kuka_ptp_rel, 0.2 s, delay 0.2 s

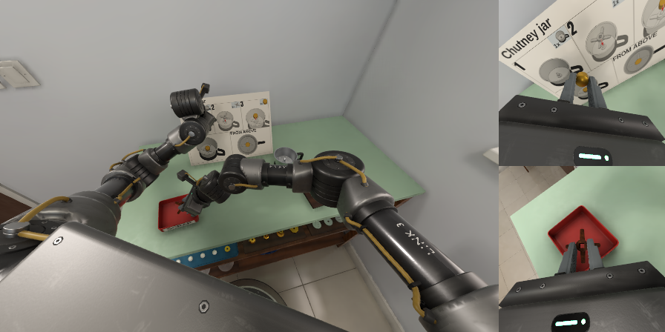R joints 75 -23 -102 79 -36 -12 -95, 328 338 78, -9 69 -71, 99 13 0, 20. L joints 47 35 -40 111 65 -113 135, 629 375 225, 64 21 -74, -15 -91 -39, 22. Torso joints 787. Base. Head 18 49. Camera 124 25 620, 62 20 -75, 31 -95 0

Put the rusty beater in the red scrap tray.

R: PTP_REL {A1 -0.07, A2 -0.30, A3 -0.02, A4 -0.42, A5 -0.09, A6 0.07, A7 -0.05}
R: GRIP(0.4)
L: PTP_REL {A1 -0.19, A2 0.01, A3 0.35, A4 -0.04, A5 0.24, A6 0.04, A7 -0.45}
L: GRIP(0.0)
